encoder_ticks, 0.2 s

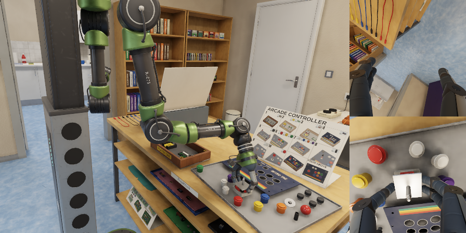R joints 17 4 87 -40 -86 -96, 458 -410 842, 0 0 -100, 18 98 0, 50, tips 0 -33 145, 12 34 146, -12 34 146. L joints 69 -9 126 -30 -113 -46, 166 595 1001, 16 53 -83, -85 -36 -39, 126, tips 0 75 145, 12 -74 147, -12 -74 147. Torso joints 725. Base. Camera -237 -890 1366, 55 78 -29, 82 -57 4
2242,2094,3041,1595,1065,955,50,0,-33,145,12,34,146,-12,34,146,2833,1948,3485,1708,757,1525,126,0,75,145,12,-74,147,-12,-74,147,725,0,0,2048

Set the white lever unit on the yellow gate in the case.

2242,2091,3079,1596,1038,933,35,0,-17,141,12,20,144,-12,19,144,2833,1948,3484,1708,757,1525,126,0,75,145,12,-74,147,-12,-74,147,725,0,0,2048
